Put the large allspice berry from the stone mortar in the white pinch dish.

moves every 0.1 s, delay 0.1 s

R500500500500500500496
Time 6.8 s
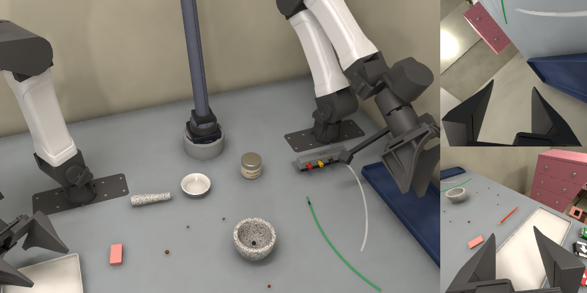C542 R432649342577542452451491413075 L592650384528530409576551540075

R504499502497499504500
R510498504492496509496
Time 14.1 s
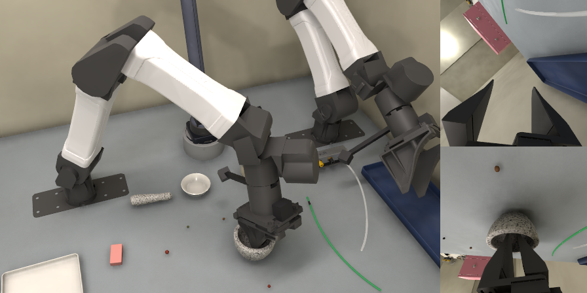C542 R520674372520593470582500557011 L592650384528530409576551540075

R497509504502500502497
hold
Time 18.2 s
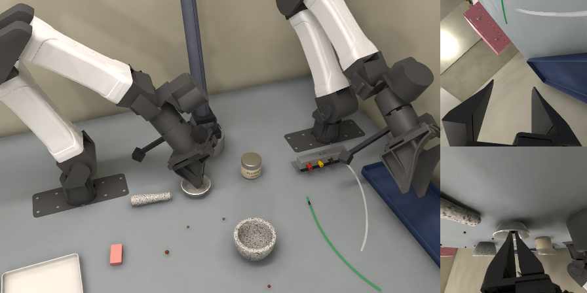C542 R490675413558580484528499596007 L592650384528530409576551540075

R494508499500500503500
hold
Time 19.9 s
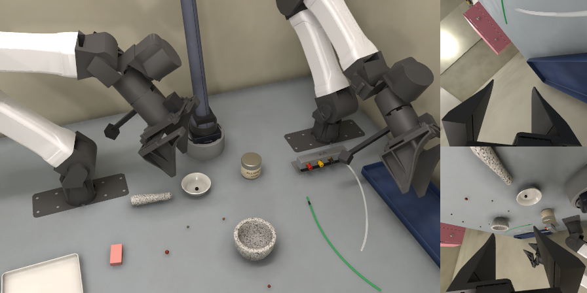C542 R481650404562576482529499596075 L592650384528530409576551540075

hold
hold
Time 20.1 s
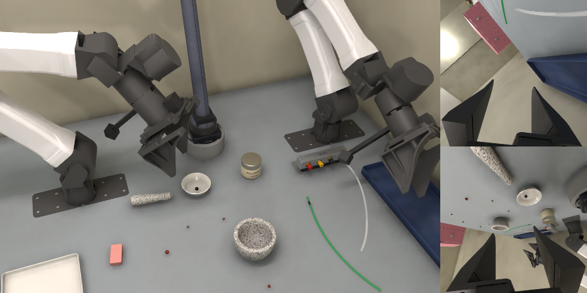C542 R481650404562576482529499596075 L592650384528530409576551540075

hold
hold
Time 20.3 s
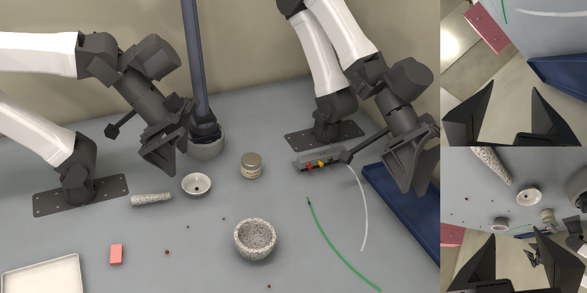C542 R481650404562576482529499596075 L592650384528530409576551540075

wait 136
R500497500
done
